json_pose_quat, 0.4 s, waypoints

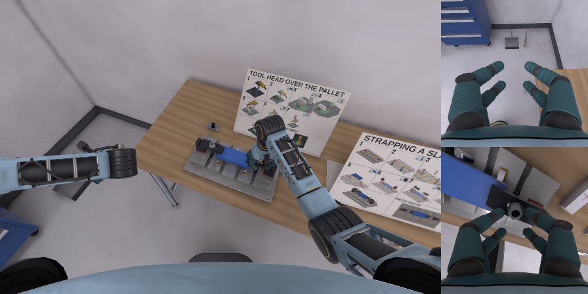R 479 -154 917, 1 -5 -100, 7 -100 5, 30, tips 18 -23 131, 19 23 131, -19 22 131, -19 -22 131. L 414 390 1029, 32 69 -65, 91 -42 0, 30, tips 18 23 131, 19 -23 131, -19 -23 131, -19 23 131. Base. Head 0 57. Camera 123 1 1588, 54 0 -84, 0 -100 0
{"right": {"position": [0.479, -0.154, 0.917], "rotation": [0.024, 0.999, 0.035, 0.003], "gripper": 0.030, "thumb": [0.018, -0.023, 0.131], "index": [0.019, 0.023, 0.131], "middle": [-0.019, 0.022, 0.131], "ring": [-0.019, -0.022, 0.131]}, "left": {"position": [0.414, 0.390, 1.029], "rotation": [0.226, -0.764, -0.489, -0.354], "gripper": 0.030, "thumb": [0.018, 0.023, 0.131], "index": [0.019, -0.023, 0.131], "middle": [-0.019, -0.023, 0.131], "ring": [-0.019, 0.023, 0.131]}, "base": [0.000, 0.000, 0.000], "head": [-0.001, 0.999]}

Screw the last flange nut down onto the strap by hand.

{"right": {"position": [0.487, -0.172, 0.917], "rotation": [0.018, 0.851, 0.524, 0.012], "middle": [-0.019, 0.021, 0.131]}, "left": {"position": [0.415, 0.390, 1.029], "rotation": [0.227, -0.764, -0.489, -0.355]}}
